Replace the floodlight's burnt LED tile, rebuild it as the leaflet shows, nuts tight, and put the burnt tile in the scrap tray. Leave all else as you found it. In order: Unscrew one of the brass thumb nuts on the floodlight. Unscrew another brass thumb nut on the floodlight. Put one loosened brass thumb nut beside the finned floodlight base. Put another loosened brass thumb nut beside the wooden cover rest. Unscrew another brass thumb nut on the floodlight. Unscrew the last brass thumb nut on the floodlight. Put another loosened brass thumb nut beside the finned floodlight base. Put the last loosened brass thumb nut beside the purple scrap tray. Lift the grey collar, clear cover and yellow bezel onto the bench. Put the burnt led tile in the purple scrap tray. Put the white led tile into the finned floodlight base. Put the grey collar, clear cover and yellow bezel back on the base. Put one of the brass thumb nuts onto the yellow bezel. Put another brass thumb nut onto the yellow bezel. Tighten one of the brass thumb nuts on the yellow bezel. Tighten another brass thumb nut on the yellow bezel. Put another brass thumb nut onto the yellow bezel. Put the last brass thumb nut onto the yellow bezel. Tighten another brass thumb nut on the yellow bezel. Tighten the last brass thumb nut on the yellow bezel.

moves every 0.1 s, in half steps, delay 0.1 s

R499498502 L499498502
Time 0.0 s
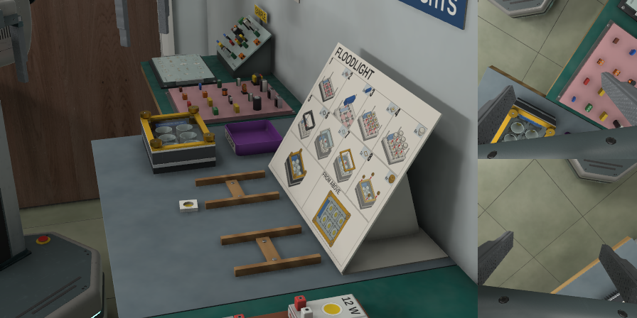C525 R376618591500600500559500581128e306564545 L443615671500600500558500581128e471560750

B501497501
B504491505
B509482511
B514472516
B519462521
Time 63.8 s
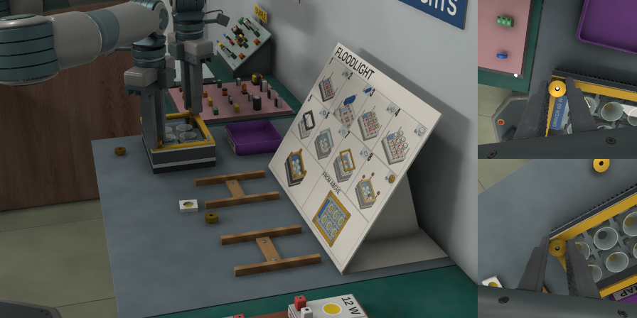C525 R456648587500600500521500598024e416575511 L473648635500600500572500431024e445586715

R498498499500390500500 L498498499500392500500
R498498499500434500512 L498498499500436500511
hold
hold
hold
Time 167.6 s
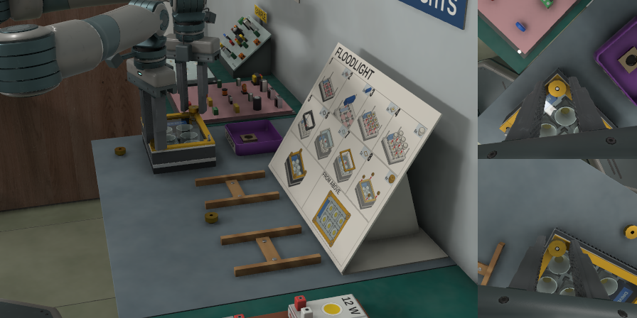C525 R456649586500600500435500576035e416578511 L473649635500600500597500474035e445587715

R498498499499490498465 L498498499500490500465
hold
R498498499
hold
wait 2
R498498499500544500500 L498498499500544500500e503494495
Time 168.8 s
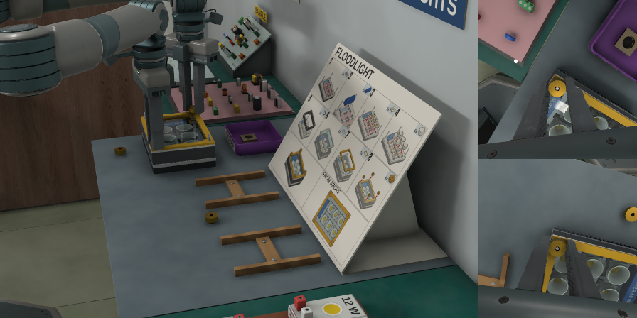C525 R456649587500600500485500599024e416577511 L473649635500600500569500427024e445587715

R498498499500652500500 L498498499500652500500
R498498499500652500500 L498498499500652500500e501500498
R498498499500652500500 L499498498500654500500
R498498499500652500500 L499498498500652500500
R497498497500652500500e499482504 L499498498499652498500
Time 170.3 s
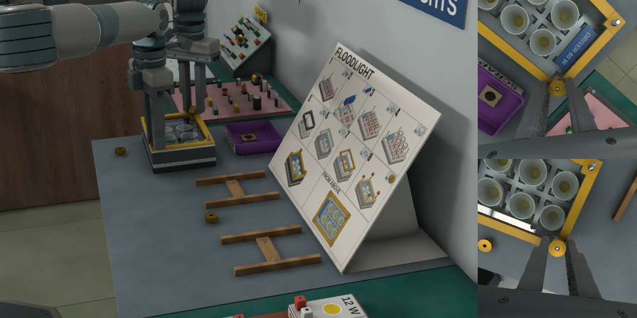C525 R456649587500600500528500404024e416568512 L473649635500600500422500563024e445587715

R495498497500652500500 L497498497500652500500
R496498499500652500500e498478509 L497498497500652500500
R496498499500652500500 L495498497500654500500
R496498499500654500500 L495498497500654500500e501498498
R496498499500654500500 L496498499500654500500
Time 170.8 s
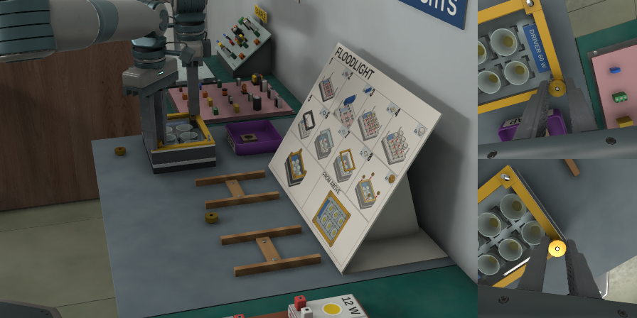C525 R456649587500600500435500424024e415564514 L473649635500600500511500599024e445588715

R497498497500654500500 L498498499500654500500
R497498497500648500500 L498498499500646500500
R497498497500612500500 L498498499500610500500
L498498499500568500500
hold
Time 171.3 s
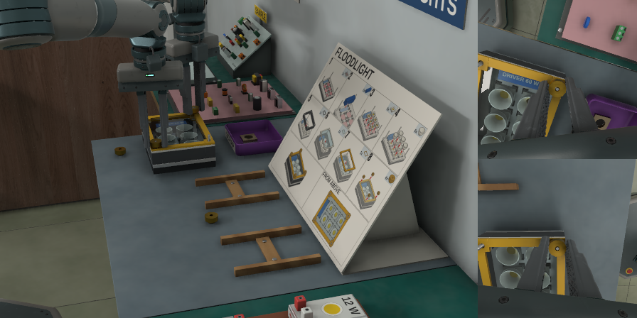C525 R456649586500600500400500504024e415560515 L473649635500600500584500554024e445588715

hold
hold
R498498499500502500500
hold
R498498499500502500513 L498496499500502500513
hold
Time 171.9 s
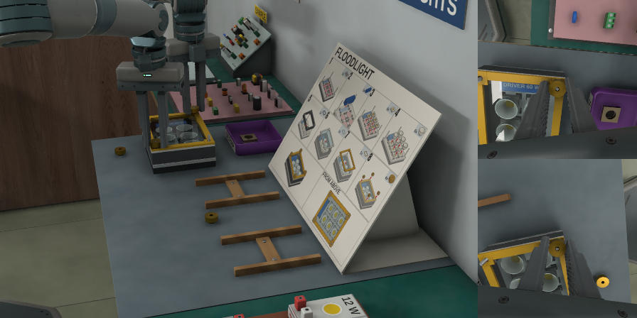C525 R456649586500600500401500512024e415560515 L473649635500600500589500546024e445588715

hold
hold
R498496499 L498496499
R498484499 L496482499499498498500
R499470496500496500500 L493466496499492498500
R505458486500482500500 L480454489500468500500
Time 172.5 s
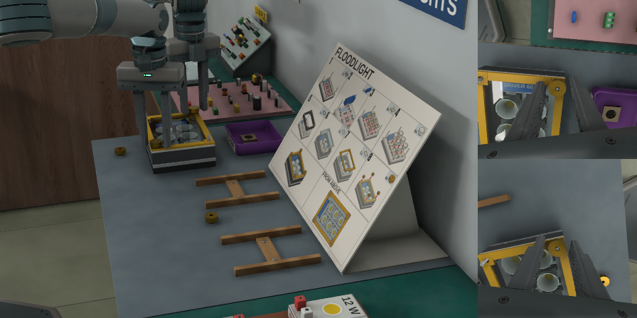C525 R456648586500600500401500513037e414559515 L473648635500600500589500546037e445587715

R511456474500464500500 L463454479500440500500
R522470452500440500500e496500487 L448466469500410500500e509478481
R530488438500418500500e490520463 L435482462500392500500e511482478
R537504425500402500500 L431494459500380500500
R540516418502392499500 L426500458501372502500
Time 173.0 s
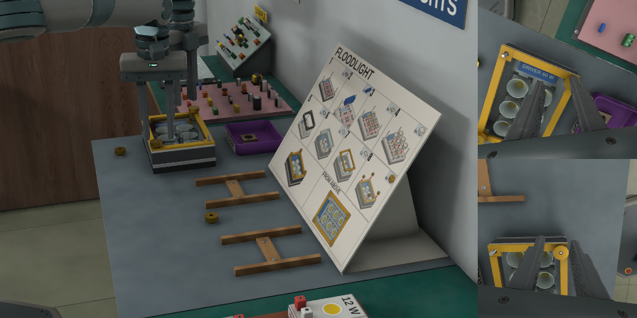C525 R460642580500600500402500481037e412559510 L466642631501600500559500581037e447583712

R543522415500386500500 L426500456501370502500
R543524415500386500500 L426502458499370502500
R542526418499386498500 L426502456498372501500e515490463
R542526418499388498500 L426502458498372501500
R542526418499388498500 L426502458500372500500
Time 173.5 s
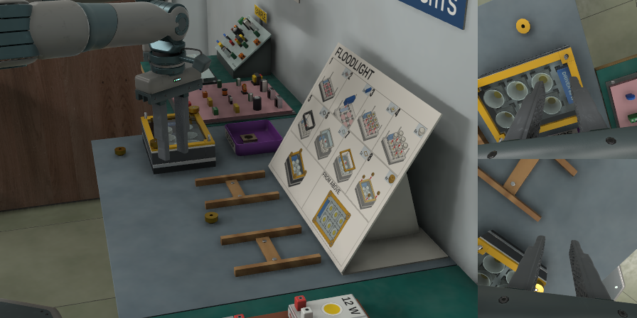C525 R469647564500600500440500420037e411568502 L452642623500600500478500598037e449582706

R543526417500388500500 L426502458500372500500
R542526418500388500500 L426502458500372500500
R543526417500384500500 L426510458498372501500
R544528413499380498500e496534487 L427518460499370502500e517500443
R544528413499378498500e497532488 L439540467499390502500
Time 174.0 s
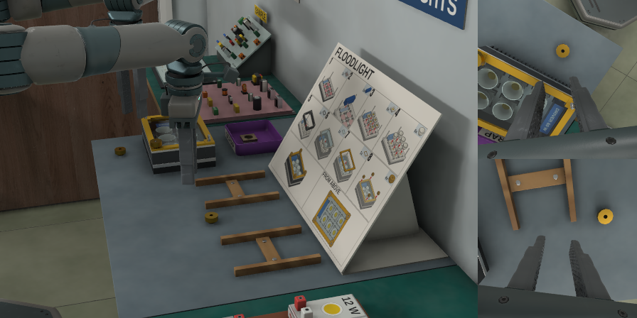C525 R477652549500600500510500401037e410575497 L439643614501600500413501549037e453580697

R543528415499382498507 L456562477499422502507
R538524427499398498500 L475574486500454500500
R530518444499420498500 L488572493
R519512464500446500500 L493554498
R509504479
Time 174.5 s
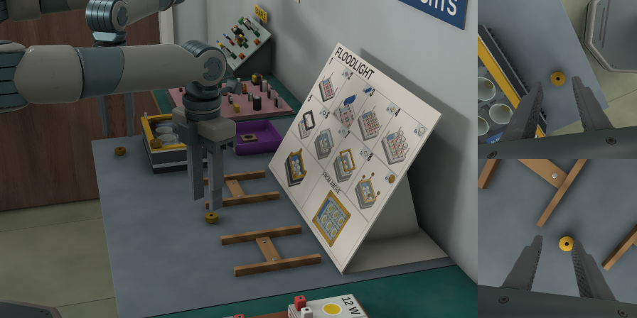C525 R485657535500600500571500429044e409580496 L432655610500600500400500507044e454587692

hold
hold
L498500501
hold
hold
hold
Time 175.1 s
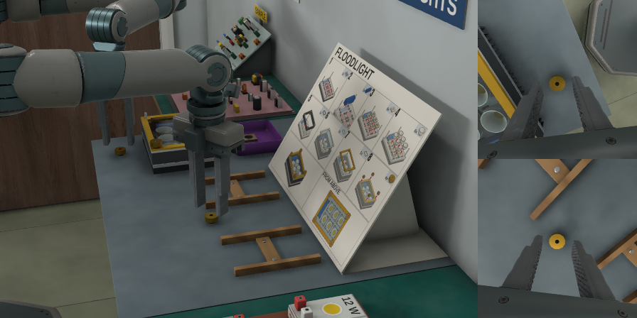C525 R486658533500600500577500436044e409581496 L432658611500600500400500507044e454588692

hold
R497498503 L498498501
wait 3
R498500501499500498494 L498500501500500500494
R498512501 L498512501
R498524501 L499526502
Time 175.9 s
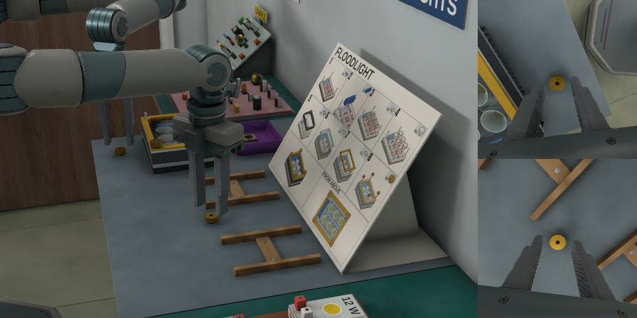C525 R486658533500600500577500436038e409581496 L432658611500600500400500507038e454589692

R498532499 L498534501
R498532499 L498532501
R498522499 L498522501
hold
hold
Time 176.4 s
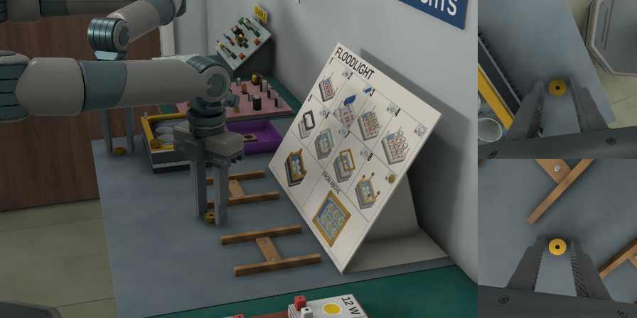C525 R486663533501600500577500436038e410584496 L432664611500600500400500507038e454593692

hold
R498498501500500500462 L498498501500500500462
hold
hold
hold
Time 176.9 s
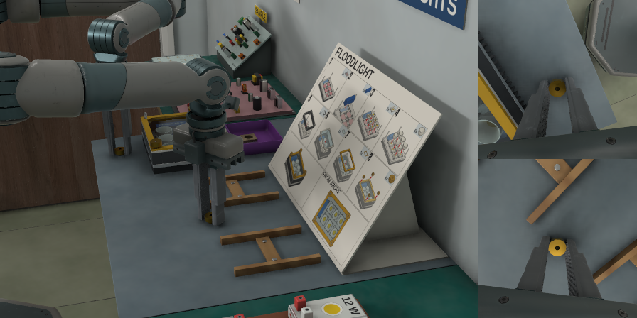C525 R486664533500600500577500436024e410584496 L432664611500600500400500507024e454593692

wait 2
R498482501500498500500 L498484501
R498466507500492500500 L500466500500492500500
R497450528500466500500 L504444505500466500500
R496442553500438500500 L505428511500436500500e498454517
R495444580500406500500 L509422516500406500500
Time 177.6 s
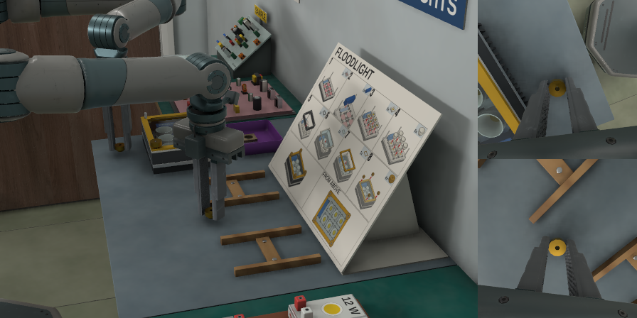C525 R486659535500600500582500443024e410581497 L433659611500600500400500499024e454589693

R496448597498384501500 L514422521500386500500
R496456607498370501500 L515426523500372500500e490452525
R496456613500364500500 L517428522500366500500e489450528
R496458613500362500500 L515428523500364500500e487446528
R494458614500362500500 L515428523500364500500
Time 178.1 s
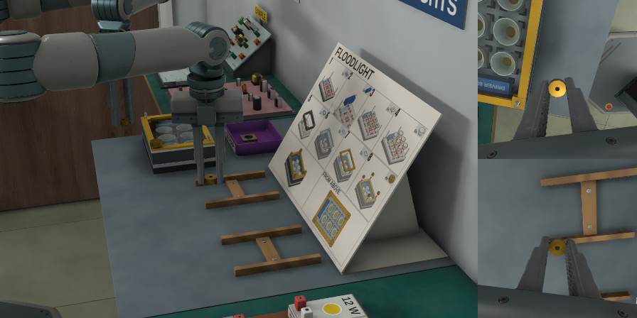C525 R486650554500600500599500517024e415577508 L436645615500600500429500429024e452579699

R494458614500360500500 L515428525500364500500
R495458616501360502500 L520434528500364500500
R496460613501360502500 L526448534500366500500
R496460613500362500500 L530466541502366499500e479472543
R495460609500366500500 L531492543502366499500e479484545
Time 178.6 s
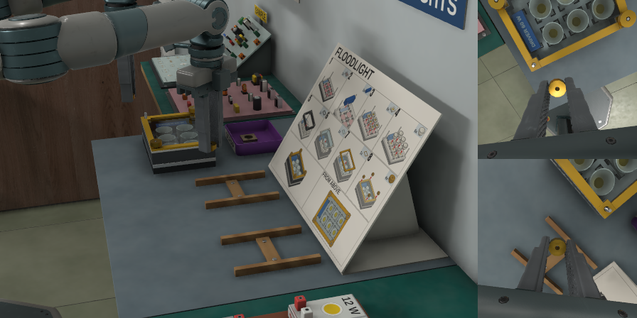C525 R485643575500600500547500589024e420575523 L440633621500600499511499401024e448571706

R495462603499374498500 L530510540502370499500e481494545
R494468585500396500500 L523524531500388500500
R496476561500422500500 L516526520500412500500
R496486537500452500500 L507520510500444500500
hold
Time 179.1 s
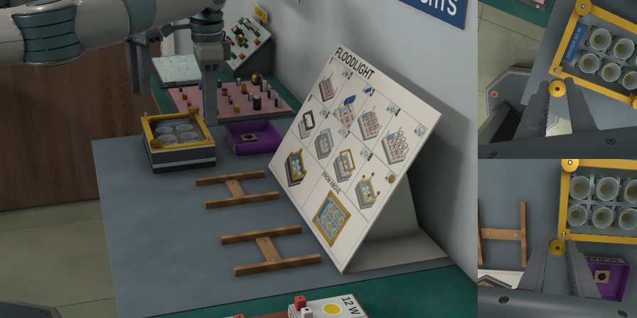C525 R485637593500600499476501597024e422573535 L445635628500600500576500435024e445570712

hold
R496496501
hold
hold
hold
hold
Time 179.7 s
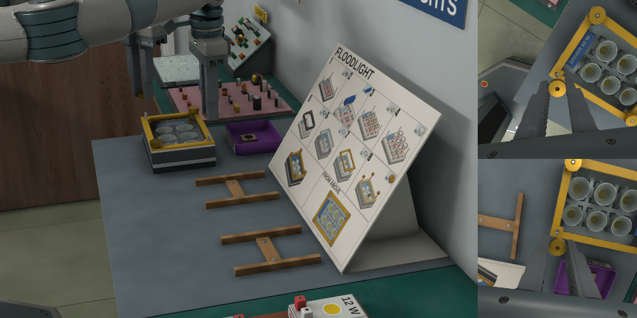C525 R485636594500600500470500595024e422572536 L445636628500600500581500442024e445571713

R497498497
L497498497
R497498497
R497498497
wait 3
R493508498500488500500 L498508501500492500500
R491520496500478500500 L499520502500484500500
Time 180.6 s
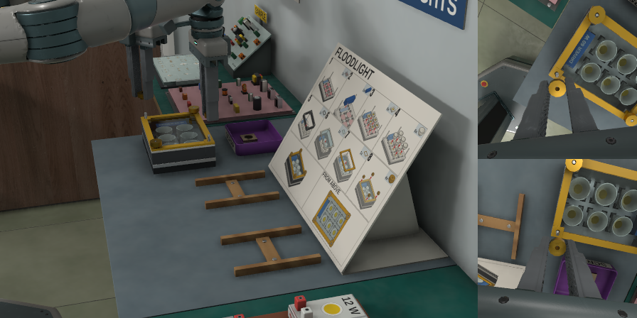C525 R485636594500600500469500595024e422573536 L445637628500600500582500442024e445571712

R490532494500474500500 L499536502500482500500
R493540496500476500500 L501546502500484500500
R495540495 L499542502
R495534497 L500534500499494498500
R496528499 L498524499
